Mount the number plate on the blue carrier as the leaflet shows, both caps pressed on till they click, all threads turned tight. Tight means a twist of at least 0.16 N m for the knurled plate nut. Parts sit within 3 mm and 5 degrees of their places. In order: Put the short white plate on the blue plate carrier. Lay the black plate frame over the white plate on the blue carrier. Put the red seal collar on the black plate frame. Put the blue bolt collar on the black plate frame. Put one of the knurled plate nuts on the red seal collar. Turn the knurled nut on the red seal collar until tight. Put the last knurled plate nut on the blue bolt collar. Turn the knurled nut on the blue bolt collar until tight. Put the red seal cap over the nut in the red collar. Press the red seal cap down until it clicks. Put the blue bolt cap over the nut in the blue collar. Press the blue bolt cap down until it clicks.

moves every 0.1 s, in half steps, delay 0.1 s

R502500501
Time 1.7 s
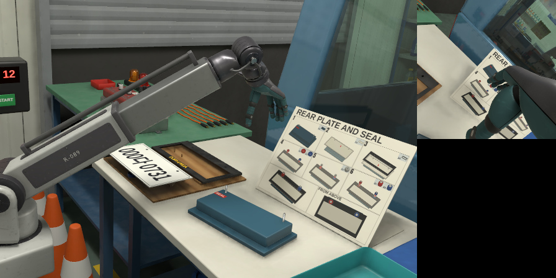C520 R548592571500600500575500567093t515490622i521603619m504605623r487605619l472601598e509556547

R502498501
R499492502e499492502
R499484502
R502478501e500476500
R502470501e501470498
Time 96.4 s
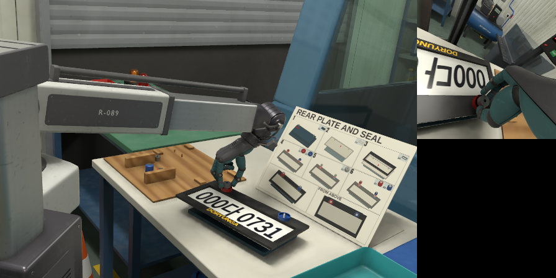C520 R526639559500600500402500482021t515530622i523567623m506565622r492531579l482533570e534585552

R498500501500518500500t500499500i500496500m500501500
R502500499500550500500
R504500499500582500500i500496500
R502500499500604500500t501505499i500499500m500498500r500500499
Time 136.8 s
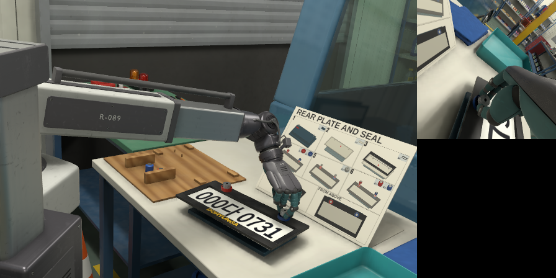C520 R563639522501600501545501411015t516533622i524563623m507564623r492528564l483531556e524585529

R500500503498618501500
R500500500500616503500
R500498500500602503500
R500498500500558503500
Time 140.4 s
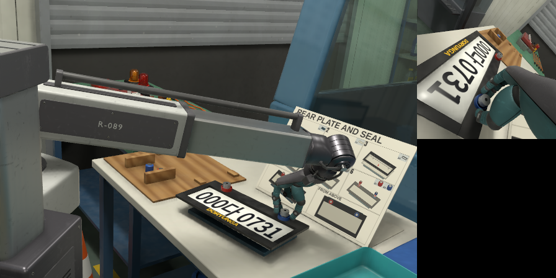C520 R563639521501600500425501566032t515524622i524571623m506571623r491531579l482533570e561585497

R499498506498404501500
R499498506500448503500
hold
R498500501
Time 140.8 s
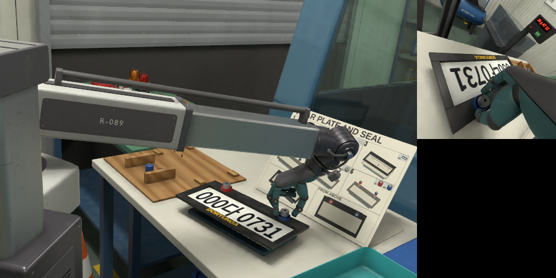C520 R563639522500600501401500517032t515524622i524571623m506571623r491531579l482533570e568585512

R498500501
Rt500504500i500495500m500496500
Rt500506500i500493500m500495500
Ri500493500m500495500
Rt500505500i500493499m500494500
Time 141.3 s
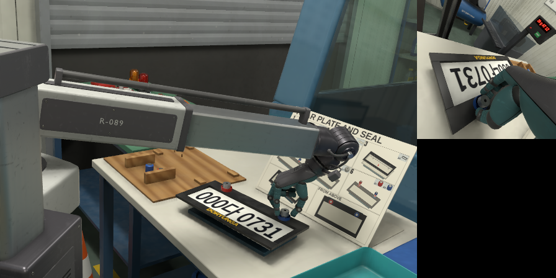C520 R563639522500600500401500517025t515527622i524567623m506568623r491531579l482533570e568585512

Rt500505500i500494499m500495500
Rt500505500i500499500m500494500
R498500501499504498500t501505498i499497499m500498498r500500499
R500500503499510498500t501511496i498495499m500495497r500499496l501499498
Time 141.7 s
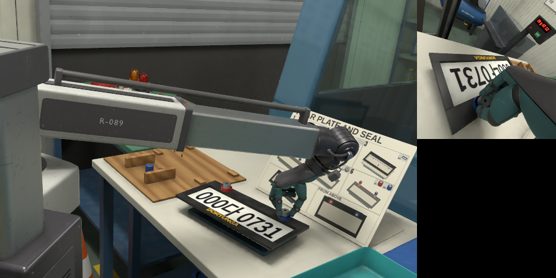C520 R563639522500600500401500517017t515531623i524562623m507563624r491531579l482533570e568585512

R501500502500530500500i499494499l502499496
R502500499500562500500m499494498r500499496
R502500499500590500500t501510496i499493498m499493497r500499496l502500496
R500498497500608500500t502511496m499492497r500499496l501499496
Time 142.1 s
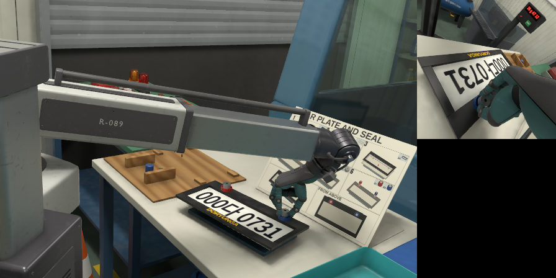C520 R563639522500600500408500540015t514532622i524562623m507564623r491530575l483531566e567585506

R499498498500614500500t503512495i498492498m500490496r500499496l501499496
R499498498500616500500r500499496l501499496
R497498500502616499500t503512496r500499496l501500496
R497498500500616497500r500499496
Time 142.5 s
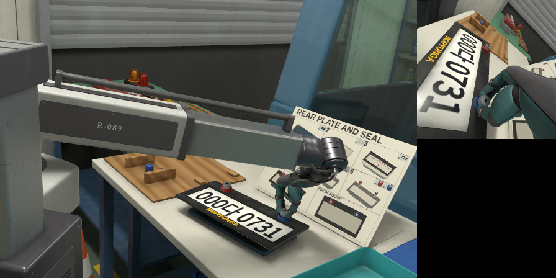C520 R563639521499600499465500594015t515533621i524562623m507564623r491529571l484530561e553585491

R497498500499616498500r500499496l500500498
R496498501499616498500r500500496
R496498501499614498500
R496498501499606498500
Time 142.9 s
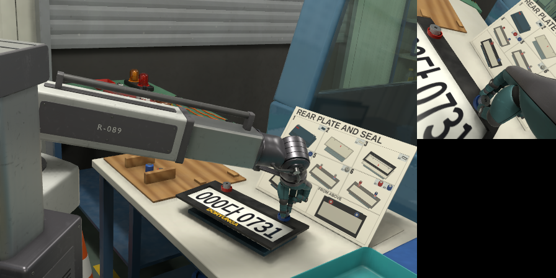C520 R563639522499600500547501588015t515534621i524562623m507565623r492528567l484530557e530584489

R496498501499598498500t502510497i498491498m499488496r500500497l500501500
R496500501498596497500
R495500504498596497500
R495500504497602500500
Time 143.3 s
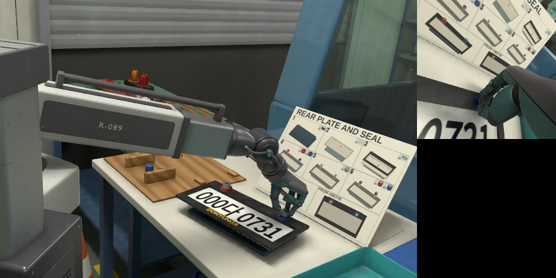C520 R562639522499600501594501533015t515534621i524562623m507565623r492528565l483531556e516584499

R495500504498610501500
R498500504497616500500
R498500504496616501500
R498500504496616501500
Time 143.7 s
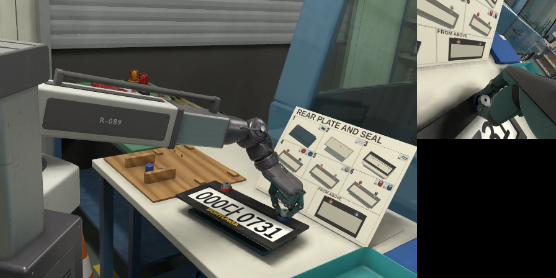C520 R563639522500600502590501457015t515534622i524562623m507565623r492528565l483531556e515584518

R498500504497616502500
R498500504498618501500
R499500506498616501500t500512496i499492498r500501498
R498500504500616503500
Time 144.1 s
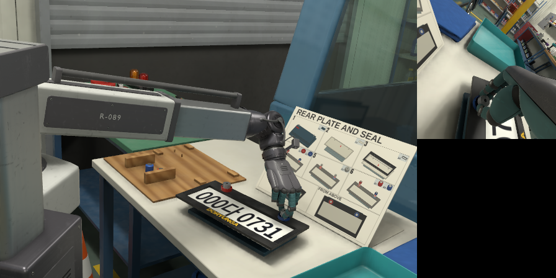C520 R563639522501600501527501404015t516533622i524562623m507564623r492528565l483531556e531585534

R498500501500616503500
R498498501498588504500
R498498501498540504500
R497498502500510503500
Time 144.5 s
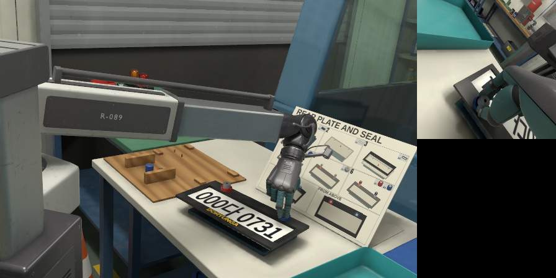C520 R563639522501600500452500412014t515532622i524560622m507563623r492529564l483531556e552585536

hold
hold
R498500504500498500500i499495498m499492496
Rt501506498i499497499m499496498r500500499
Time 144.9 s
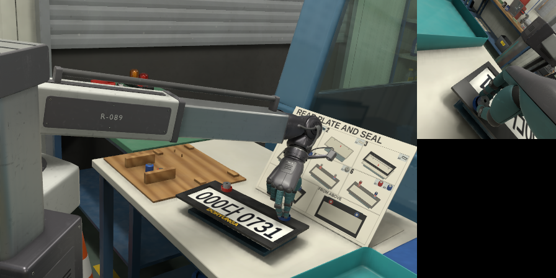C520 R563639522500600500448500415014t515532622i524560622m507563623r492529564l483531556e553585535

R497498502500496500500t500499500i500499500m501500500r500499500l500499500
R497498502500492500500i500500501m501500500r499500500l500500499
R498500504500482500500t500499500m500501500r500501500l500501500
R499500506500450500500i499500500r500501500l500501500
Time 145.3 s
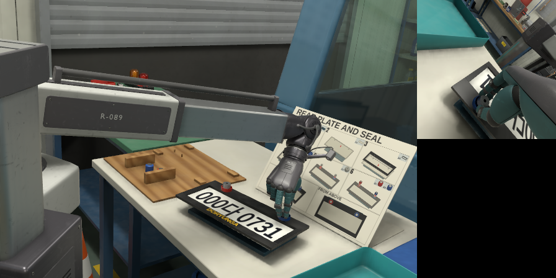C520 R563639522500600500449500414017t515531622i525562623m507564623r492528564l483531556e552585536

R499500506500418500500t499499500i499501500m500502500l500500501
R497500505500396500500t499495500i499505500m500505500r500500501l500500502
R495500504500388497500t500493500i500511500m500507500r500500507l500500504
R497498502500384497500t500495500i500511500m500504500r500501507l500500509
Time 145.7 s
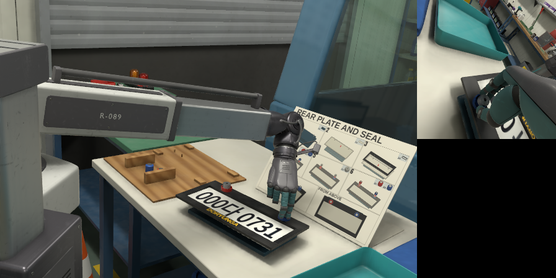C520 R563639522499600500499500400022t515529622i524566623m507567623r492529565l482531557e539585537

R497498500500382497500t500498500i500507499r499502508l500500510
R497498500500382497500i500498500r499502507l500501509
R496498498500382497500i500495500r500501503
R499498498500384497500r500500502
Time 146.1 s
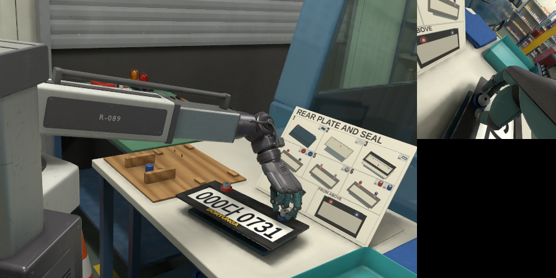C520 R562639522499600500574501433034t515524622i524575623m507571623r491531575l482531567e519584525

R499498498502384499500r500500501l500501502
R500498497502390499500
R502496496502398496500
R503498498502402496500l500500501
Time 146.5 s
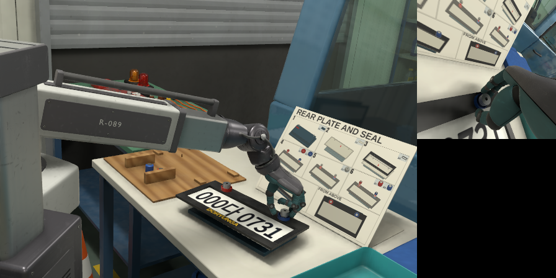C520 R562639522498600499600502510032t515524622i524571623m507571623r491531578l482532570e514584505

R503498498502404499500
R503498498502402499500
R504498499503394500500
R504500502503386500500
